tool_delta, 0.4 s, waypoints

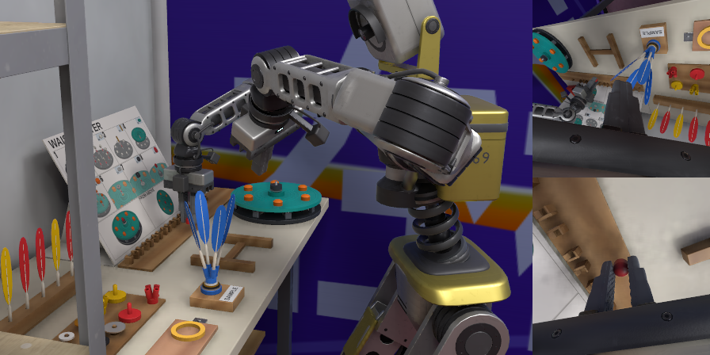R -178 543 1516, 0 100 0, 90 0 -44, 17. L -8 291 1070, -12 82 56, -71 33 -63, 0. Base. Camera 582, 0 28 96, 100 -1 0

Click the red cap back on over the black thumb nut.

R631557458500500500483 L500500500 B500500500
